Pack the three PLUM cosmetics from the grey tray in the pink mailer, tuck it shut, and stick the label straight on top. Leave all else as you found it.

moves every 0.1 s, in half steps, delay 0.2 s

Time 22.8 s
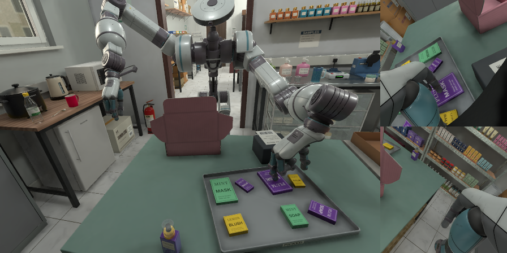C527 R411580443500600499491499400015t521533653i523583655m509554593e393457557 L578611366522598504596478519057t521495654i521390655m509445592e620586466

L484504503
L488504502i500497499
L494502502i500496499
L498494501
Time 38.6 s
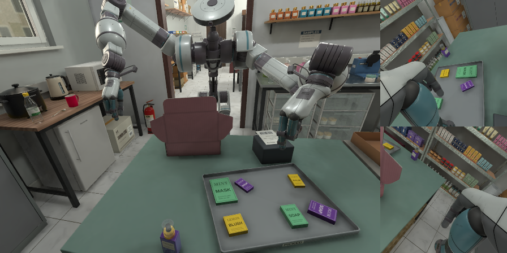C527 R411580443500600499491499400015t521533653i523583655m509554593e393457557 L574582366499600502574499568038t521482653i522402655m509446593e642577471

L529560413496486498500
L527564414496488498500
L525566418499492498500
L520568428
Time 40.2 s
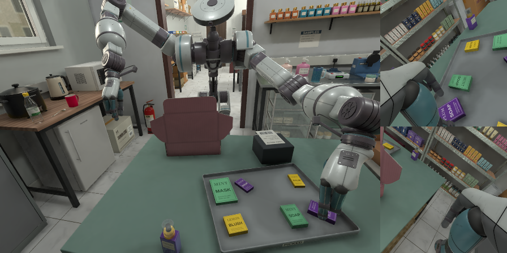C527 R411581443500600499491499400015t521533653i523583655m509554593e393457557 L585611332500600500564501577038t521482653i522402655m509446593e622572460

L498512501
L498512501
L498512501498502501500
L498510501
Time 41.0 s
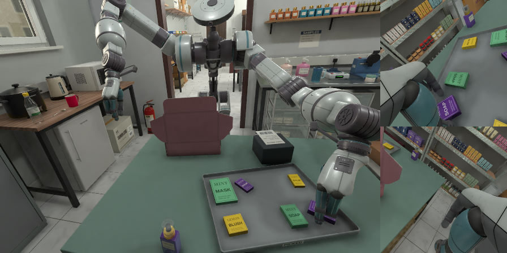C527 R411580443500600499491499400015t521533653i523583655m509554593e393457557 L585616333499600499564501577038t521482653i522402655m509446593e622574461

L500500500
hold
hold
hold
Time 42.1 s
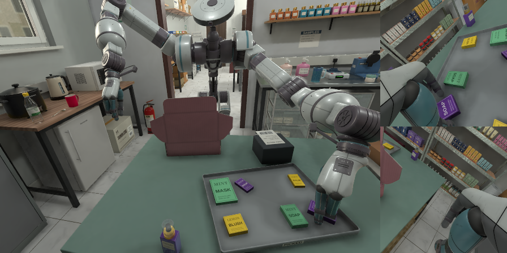C527 R411580443500600499491499400015t521533653i523583655m509554593e393457557 L585617333499600499564501577035t521480653i522404655m509446593e621575461

Lt500495500i500504500m500500498
Lt501492499i501508499m500501496
Lt501490499i501509499
Li501507499m500500496
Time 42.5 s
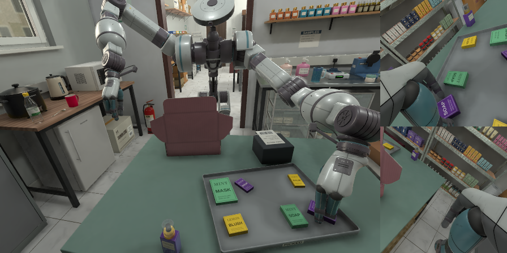C527 R411580443500600499491499400015t521533653i523583655m509554593e393457557 L585617333499600499564501577030t521477653i522408655m509446591e621575461

Lt500493499i501506499m500500496
Lt500493499m500500496
Lt500492499i501507499m500500496
Lm500500496
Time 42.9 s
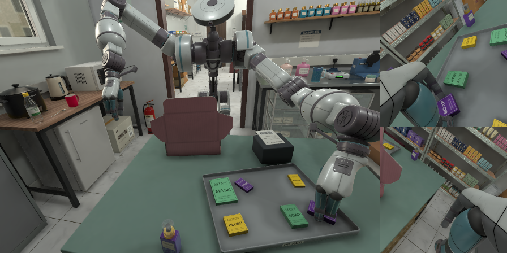C527 R411580443500600499491499400015t521533653i523583655m509554593e393457557 L585617333499600499564501577023t522473653i523413654m509446586e621575461

Lt501492499m500500496
Lt501491499i501508499m500499497
Lm500499498
L501492502
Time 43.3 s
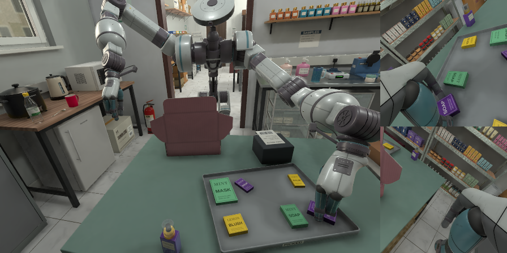C527 R411580443500600499491499400015t521533653i523583655m509554593e393457557 L585617333499600499564501577022t522472653i523413654m509446581e621575461

L500478506m500499499
L498452520
L495432538
L493424563
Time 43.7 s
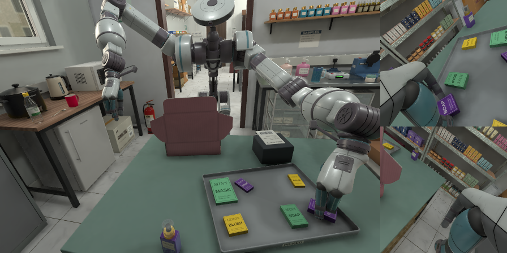C527 R411581443500600499491499400015t521533653i523583655m509554593e393457557 L584614334499600499564501577023t522472653i522413655m509445579e622575462

L489430583
L488442594
L485450599
L482458602e559520542
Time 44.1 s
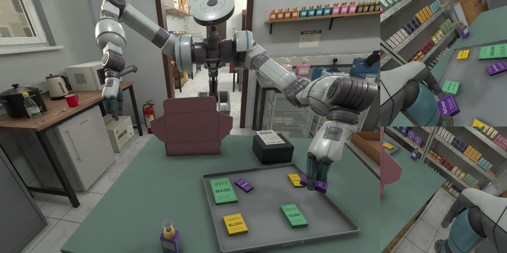C527 R411580443500600499491499400015t521533653i523583655m509554593e393457557 L583600348500600498564502577023t522472653i522413655m509444579e633579467

L479462605503502500500
L477466606
L474470609504502502500
L473474607
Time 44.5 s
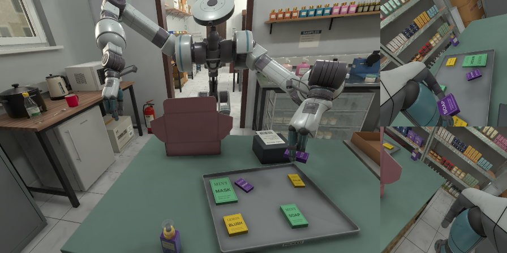C527 R411580443500600499491499400015t521533653i523583655m509554593e393457557 L579591369500600498564502577023t522472653i522413655m509444579e646584477

L470478607
L463480605503502500500
L457482604
L450486602
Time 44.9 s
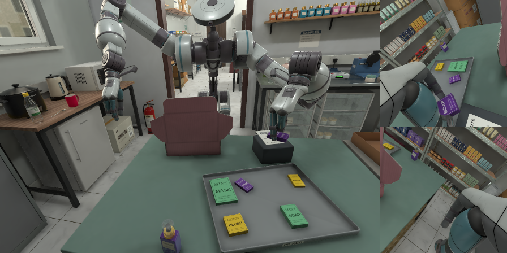C527 R411581443500600499491499400015t521533653i523583655m509554593e393457557 L573586391500600498565501576023t522472653i522413655m509444579e654588485

L445490599
L437494593503502500500
L429500586
L417506575
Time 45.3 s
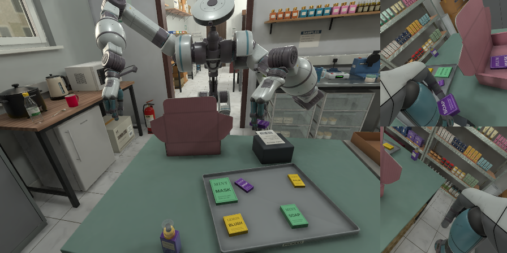C527 R411580443500600499491499400015t521533653i523583655m509554593e393457557 L562584412500600498565501576023t522472653i522413655m509444579e657591489

L409512566503502500500
L402516551
L399522541
L394526530
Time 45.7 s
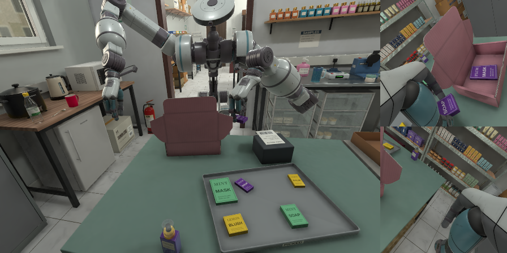C527 R411580443500600499491499400015t521533653i523583655m509554593e393457557 L545585428500600499566501575023t522472653i522413655m509444579e650595487

L392530518
L393534507
L397540499
L400546490501502502500e426516484
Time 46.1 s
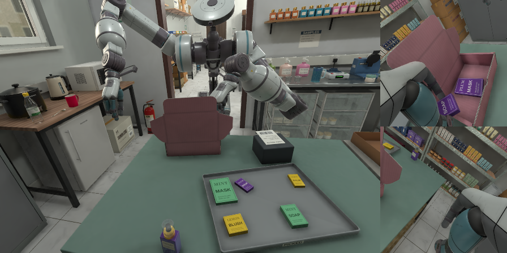C527 R411580443500600499491499400015t521533653i523583655m509554593e393457557 L523591433500600500566500575023t522472653i522413655m509444579e633600480

L405554484
L425558482
L446558486
L471550490
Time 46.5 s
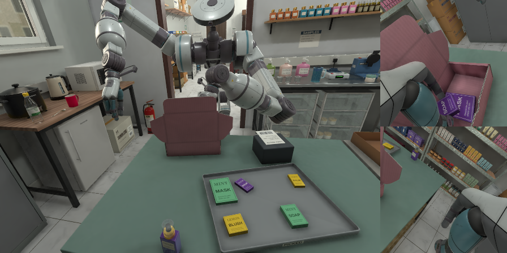C527 R411581443500600499491499400015t521533653i523583655m509554593e393457557 L502601431500600501567499575023t522472653i522413655m509444579e617604477

L490540495
L499532498
L503526500t501493499i501507499
L503518500t500497500i500503500
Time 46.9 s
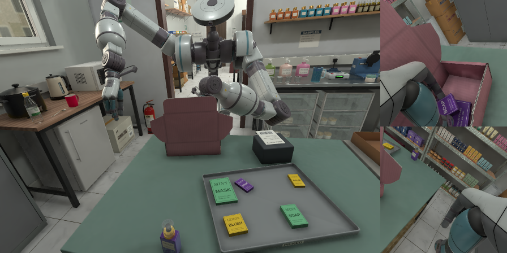C527 R411581443500600499491499400015t521533653i523583655m509554593e393457557 L496611429500600501567500575023t522472653i522413655m509444579e612608479

Lt500501500i500499500
hold
Lt500501500
Lt500501500i500499500
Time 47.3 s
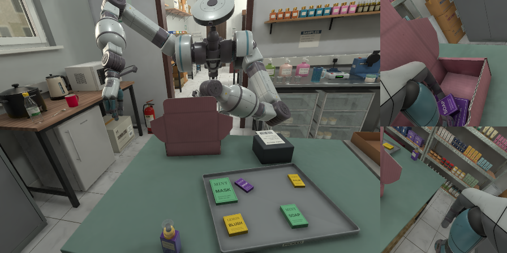C527 R411581443500600499491499400015t521533653i523583655m509554593e393457557 L496614429500600500567500575025t522473653i522412655m509444579e613610480

Lt500502500i500498500
Lt500504500i499496500
Lt500503500m500501503
Lm500501508
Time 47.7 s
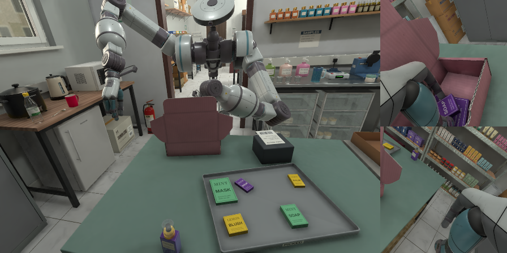C527 R411581443500600499491499400015t521533653i523583655m509554593e393457557 L497614429500600500567500575027t522475653i522410655m509444579e613610480

Li500499500m500502509
Lm500500508
Lm500500506
hold
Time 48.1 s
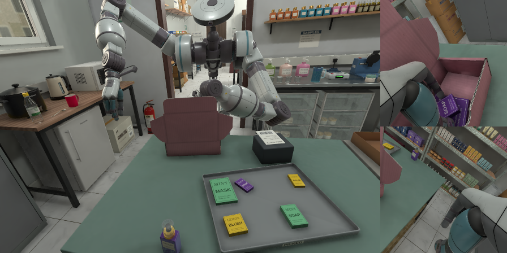C527 R411581443500600499491499400015t521533653i523583655m509554593e393457557 L497614429500600500567500575030t521477653i522407655m509446586e613610480

hold
L500488500
L504472502
L516448507m500500501
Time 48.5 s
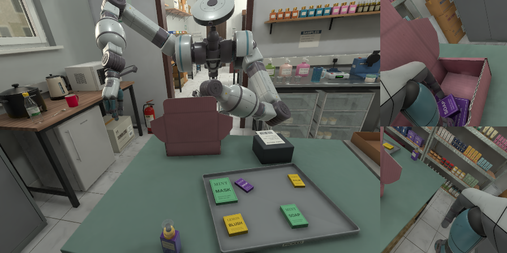C527 R411581443500600499491499400015t521533653i523583655m509554593e393457557 L497614429500600500567500575030t521477653i522407655m509446592e613610480

L530432511
L546420514e527464480
L560416512
L570418509
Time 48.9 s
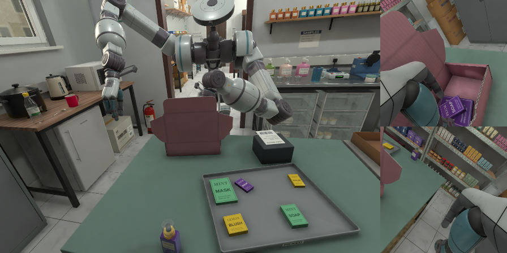C527 R411581443500600499491499400015t521533653i523583655m509554593e393457557 L501602431499600500567500575030t521477653i522407655m509446593e614607478

L578422502
L580426495500502500500
L582430488502504499500
L583434480502506499500
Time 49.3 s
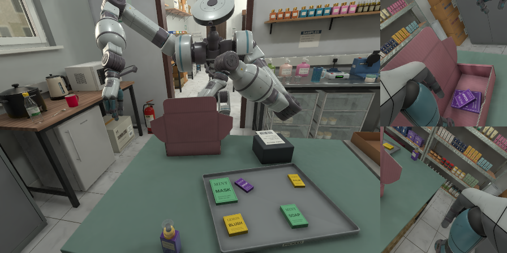C527 R411581443500600499491499400015t521533653i523583655m509554593e393457557 L516586432499600500567501575030t521477653i522407655m509446593e623599475

L583438469502506499500
L580446456502508499500
L577456443500508500500
L564480424500508500500
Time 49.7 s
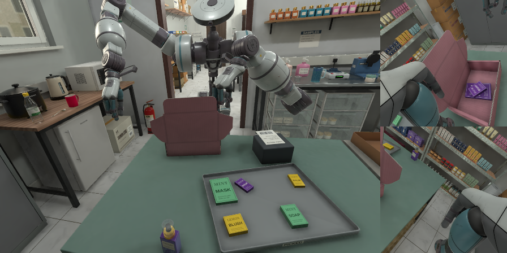C527 R411580443500600499491499400015t521533653i523583655m509554593e393457557 L533572427499600500570501572030t521477653i522407655m509446593e634591474

L547500410499508498500
L522526405499508498500
L502546407500508500500
L488562411500508500500
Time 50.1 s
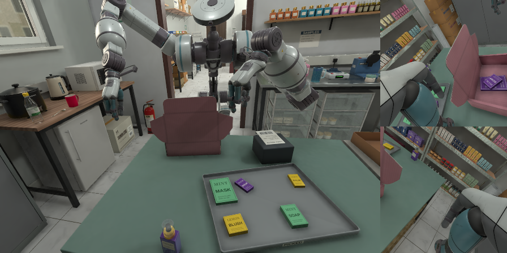C527 R411580443500600499491499400015t521533653i523583655m509554593e393457557 L545569411500600500574500567030t521477653i522407655m509446593e640586474

L480566415499506498500
L477570417497506500500
L478570419497506500500
L481570419497506500500
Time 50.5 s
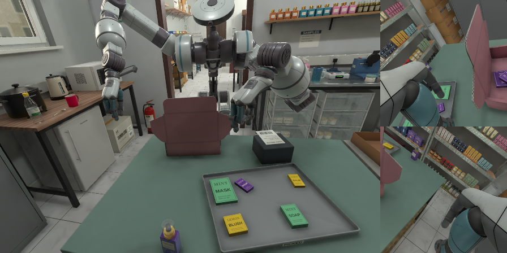C527 R411580443500600499491499400015t521533653i523583655m509554593e393457557 L543581393500600501578499563030t521477653i522407655m509446593e635586472

L483570418497506500500
L490570417497506500500
L497568416
L506566424
